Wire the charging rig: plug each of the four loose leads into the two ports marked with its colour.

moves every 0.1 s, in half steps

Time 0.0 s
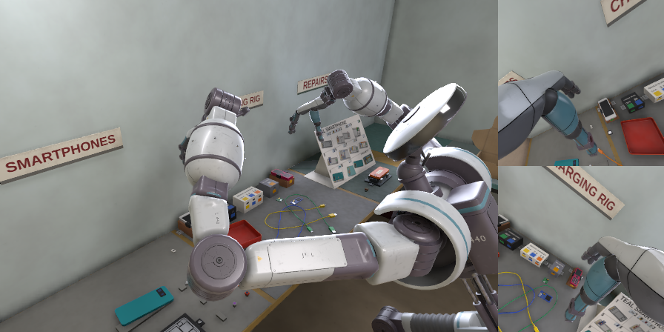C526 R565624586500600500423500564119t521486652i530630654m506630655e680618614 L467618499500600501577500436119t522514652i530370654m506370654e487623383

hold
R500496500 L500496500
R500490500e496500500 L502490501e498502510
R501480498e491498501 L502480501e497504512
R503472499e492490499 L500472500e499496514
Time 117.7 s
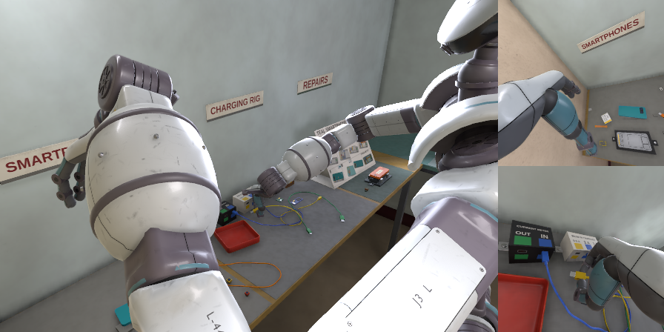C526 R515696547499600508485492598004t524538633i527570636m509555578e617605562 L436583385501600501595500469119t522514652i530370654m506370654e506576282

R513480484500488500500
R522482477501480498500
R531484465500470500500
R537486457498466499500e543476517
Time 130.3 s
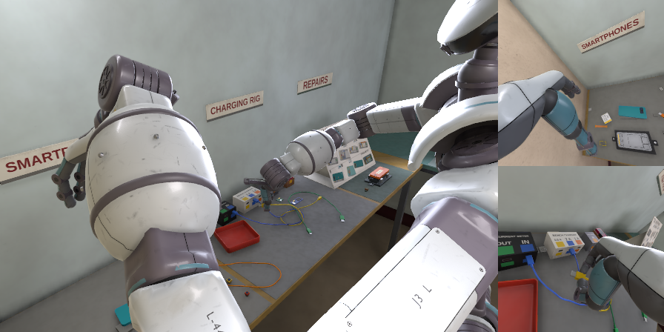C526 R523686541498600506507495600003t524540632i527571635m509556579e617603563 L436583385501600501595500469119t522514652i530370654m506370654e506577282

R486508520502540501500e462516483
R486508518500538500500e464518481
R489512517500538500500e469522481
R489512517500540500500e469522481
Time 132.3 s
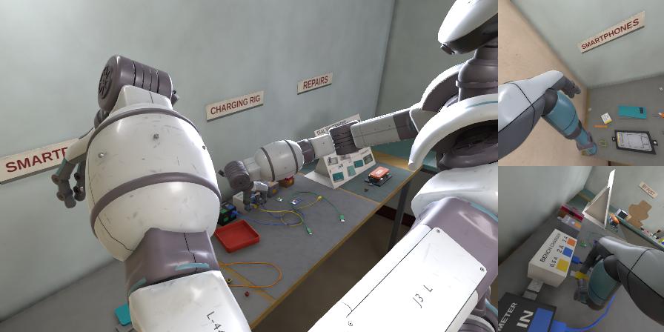C526 R512696554500600507577495564003t524540632i527571635m509556579e598615550 L436583385501600501595500469119t522514652i530370654m506370654e506576282

R493502508504502506500
R490502509505500504500
R487500510
R489502511
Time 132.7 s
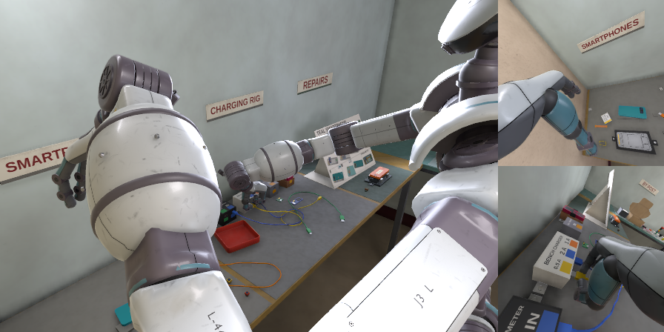C526 R510696555498599510577495564003t524540632i527571635m509556579e597615549 L437583385501600501595500469119t522514652i530370654m506370654e506576282

hold
R497502503
hold
hold
hold
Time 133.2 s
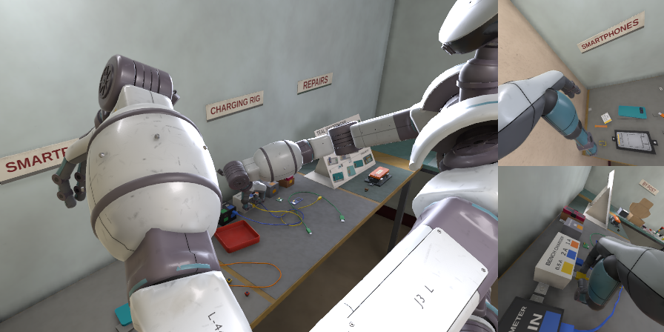C526 R510696556498599510577495563003t523540632i527571635m509556579e597615549 L437583385501600501595500469119t522514652i530370654m506370654e506576282

R497500503
hold
hold
R496502505
R498504506
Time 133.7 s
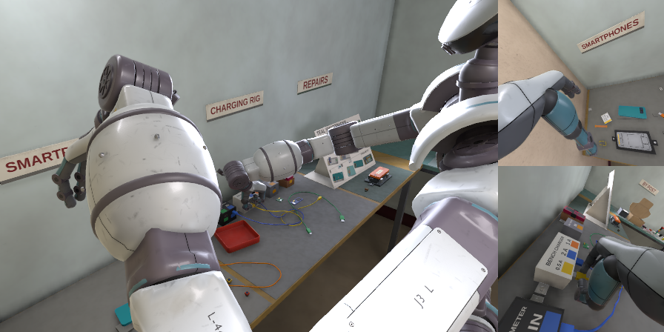C526 R510696556498599510577495563003t523540632i527571635m509556579e597615549 L437583385501600501595500469119t522514652i530370654m506370654e506576282

hold
R496504505
hold
R495502507
hold
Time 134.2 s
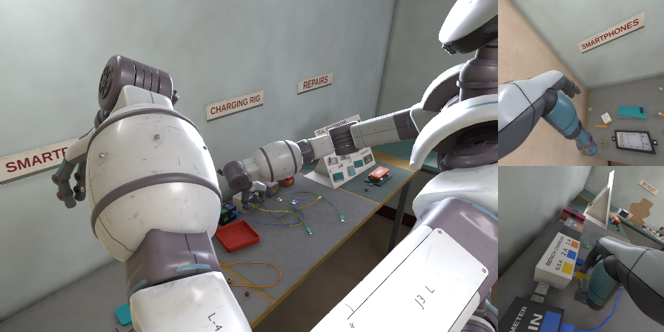C526 R510696556498599511577495563003t523540632i527571635m509556579e596615549 L437583385501600501595500469119t522514652i530370654m506370654e506576282

hold
R499502502
R503502497
R507502494
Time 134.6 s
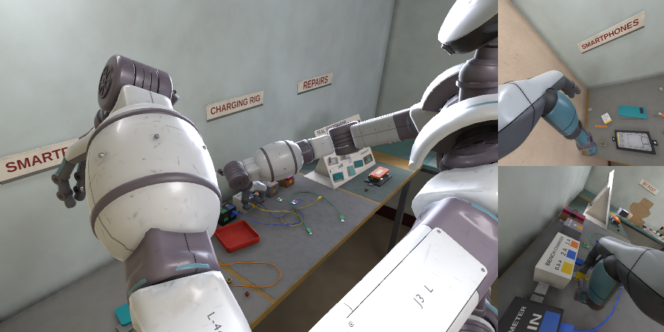C526 R510696556498599511577495564003t523540632i527571635m509556579e597615549 L436583385501600501595500469119t522514652i530370654m506370654e506576282

R510502491
hold
hold
R503500499
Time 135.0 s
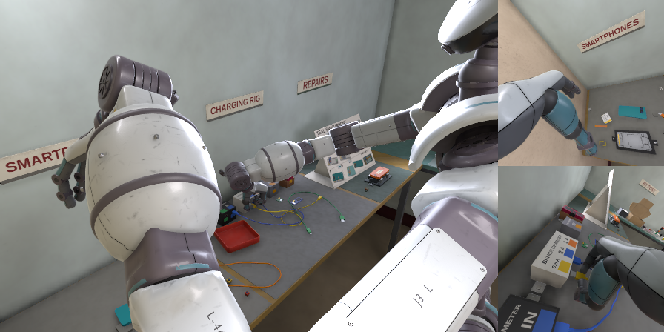C526 R511697554498599510577495564003t523540632i527571635m509556579e598615549 L436583385501600501595500469119t522514652i530370654m506370654e506576282

hold
hold
R500500500501502503500
R498498499
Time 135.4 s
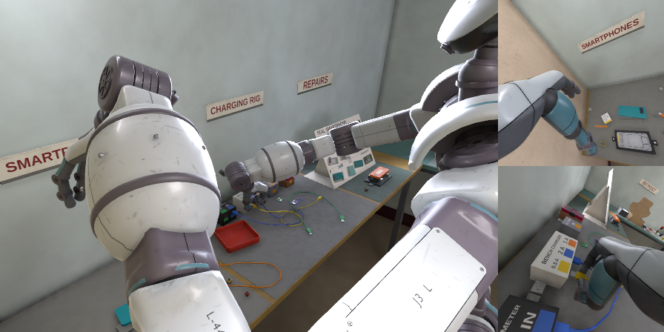C526 R511697554497599511577495563003t523540632i527571635m509556579e598616550 L436583385501600501595500469119t522514652i530370654m506370654e506576282

R495498502501502503500
R493500508
R490500509
R491500507
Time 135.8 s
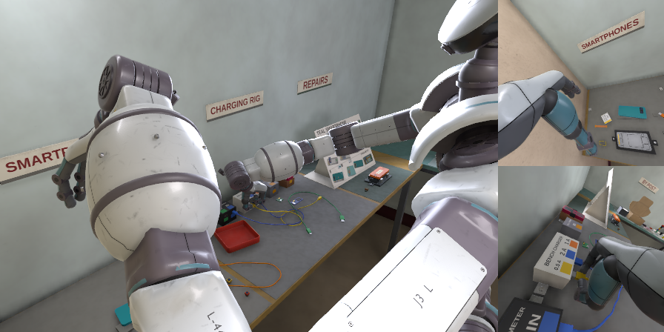C526 R510696556497599511578496563003t523540632i527571635m509556579e598616549 L437583385501600501595500469119t522514652i530370654m506370654e506576282

R494500504
hold
hold
R496502505
R493502508e493492501
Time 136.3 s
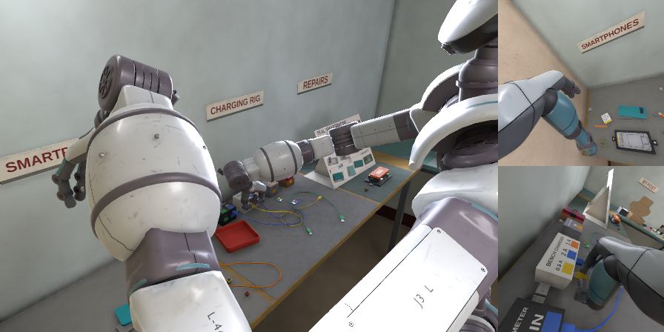C526 R509696556497599511578496563003t523540632i527571635m509556579e597616549 L437583385501600501595500469119t522514652i530370654m506370654e506576282

R489500511
R488500514
R487502516
R484504517
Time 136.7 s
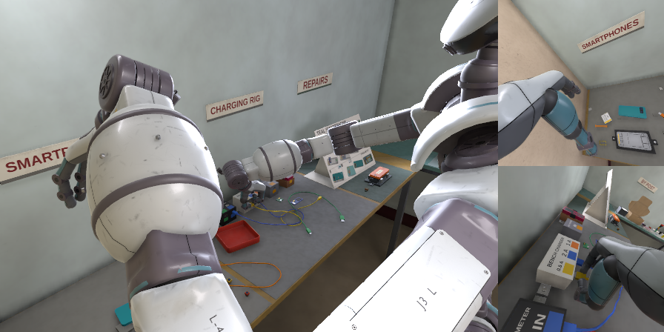C526 R509696556497599512578495562003t523540632i527571635m509556579e596615549 L437583385500600501595500469119t522514652i530370654m506370654e506576282

R486506518
hold
hold
hold
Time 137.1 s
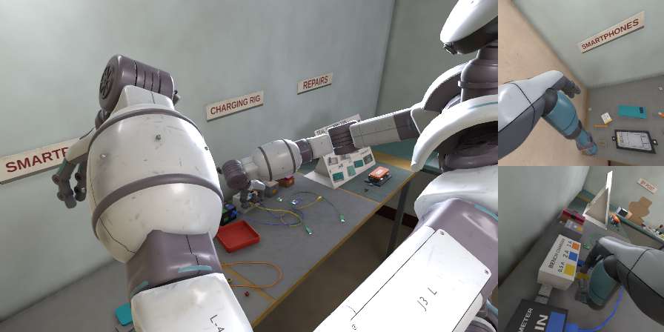C526 R508695557497599512578495562003t522540632i527571635m509556579e595614549 L437583385500600501595500469119t522514652i530370654m506370654e506576282

R497510507t502507497i501491496
R503508503t501502499i501497499
Rt500499500i500501500
R503506503
